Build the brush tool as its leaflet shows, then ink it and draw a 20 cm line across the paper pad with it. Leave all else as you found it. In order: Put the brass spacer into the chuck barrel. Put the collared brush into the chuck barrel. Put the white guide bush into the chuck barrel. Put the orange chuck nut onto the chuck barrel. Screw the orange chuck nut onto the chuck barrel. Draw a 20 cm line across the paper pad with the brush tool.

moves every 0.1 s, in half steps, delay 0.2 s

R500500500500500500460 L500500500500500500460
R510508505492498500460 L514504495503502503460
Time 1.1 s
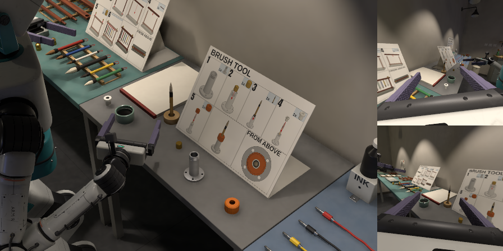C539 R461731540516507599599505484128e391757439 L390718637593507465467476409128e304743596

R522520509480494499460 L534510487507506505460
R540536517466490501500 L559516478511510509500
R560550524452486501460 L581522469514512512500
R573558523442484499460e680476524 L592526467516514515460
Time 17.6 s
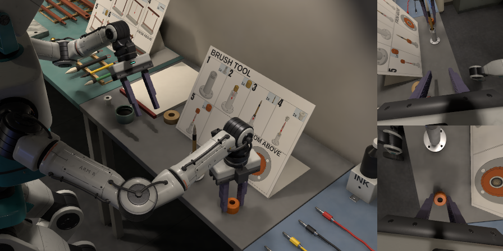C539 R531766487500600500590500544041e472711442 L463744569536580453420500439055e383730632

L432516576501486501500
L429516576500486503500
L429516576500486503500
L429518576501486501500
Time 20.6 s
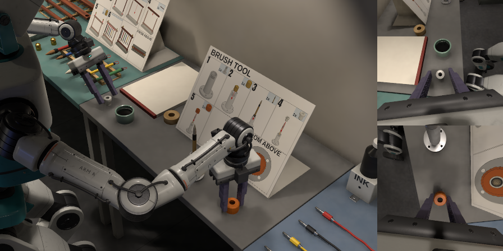C539 R531766487500600500590500544041e472711442 L428762607545582465439500421045e324707645

L500500500500500500473
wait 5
R500478500 L500478500
R500458500500498500500 L503458497
R497458500500488500500 L515454486500504500500
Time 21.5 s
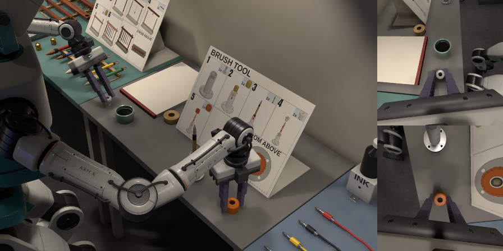C539 R531766487500600500590500544041e473710442 L428761607545582465439499421026e324706646

R497466503500476500500 L529458476499508499500e550556498
R497468503500468500500 L542458466500510500500e577578495
R494468503499456501500 L556452451500514500500e615574492
R494470503499448501500 L568446440501518499500e638556490
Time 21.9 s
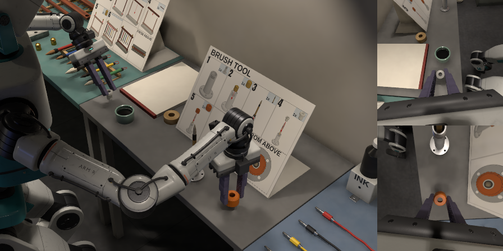C539 R530757488500600500584500555041e474707442 L433751603544582463436499423026e335715646

R496468504500446500500 L572446436501520499500
R493466504500446500500e505472493 L572448434499518499500
R493466504500446500500e505464490 L571450432497516497500
R493468504501446501500e505468493 L571454429497514497500
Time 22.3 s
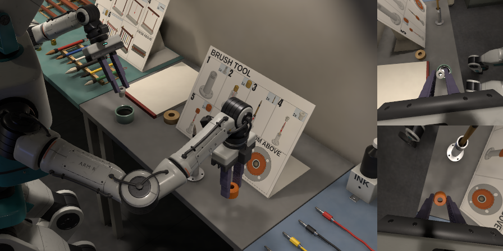C539 R529750488500600500556500583041e475702441 L447740590538582458426500433026e366723643

R494468503501446501500e504470496 L572458428497512497500
R494468503499446501500e502470496 L571460426496510496500
R493466504499446501500e502464496 L570462425496510496500
R494466505500446500500e501474499 L570462425497510497500
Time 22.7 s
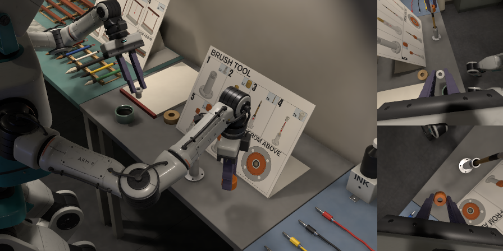C539 R528742489500600500517500599041e475695440 L464730574534581452419499441026e391720634

R496468504500446500500e500474497 L567460425499508499500
R493470504500446500500e502466496 L565460423500508497500
R493466504500446500500 L564460425501508499500
R494466503501446501500 L562460426501508499500
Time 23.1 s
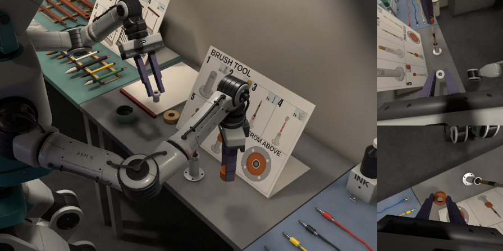C539 R526735490500600499475501597041e476688439 L479722557530581449415499448026e410712622

R494466503501446501500 L561460427501508499500
R494468505500446500500 L554466437501508499500
R494468505497446500500e497454500 L539474453
R494466505499446501500e494446497 L527484473500502497500
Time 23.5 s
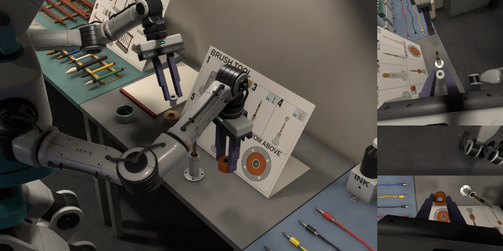C539 R525728491500600500437500578041e476685440 L492713541525582449411499455026e423699606

R493464504500446500500e494462497 L513492491
R494470503500446500500e496480498
R494470503500448500500e498474504
R496472504500454500500e494474500 L500500500
